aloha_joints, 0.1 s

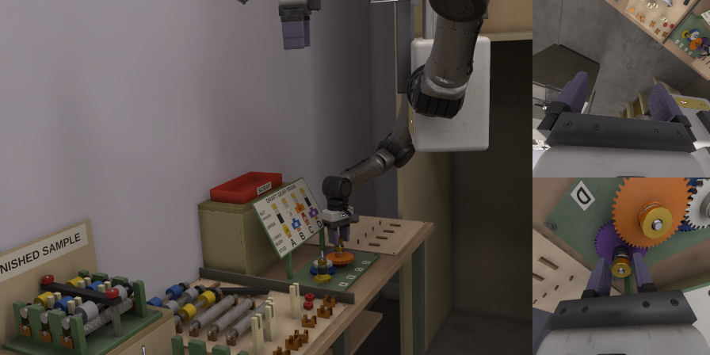R joints 12 45 -54 114 35 -83 -80, 313 -227 75, 0 0 -100, 71 71 0, 36. L joints 12 125 12 104 130 -103 19, 327 461 729, 0 0 -100, 0 -100 0, 94. Torso joints 498. Base. Camera 173 1678 756, 18 -95 -23, -98 -17 -7
[0.214, 2.180, 0.203, 1.813, 2.277, -1.798, 0.323, 1.00, 0.201, 0.778, -0.947, 1.989, 0.604, -1.445, -1.395, 0.39, 0.498, 0.000, 0.000, 0.000]

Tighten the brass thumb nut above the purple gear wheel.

[0.215, 2.179, 0.203, 1.814, 2.277, -1.798, 0.324, 1.00, 0.203, 0.776, -0.948, 1.988, 0.603, -1.448, -1.394, 0.00, 0.498, 0.000, 0.000, 0.000]
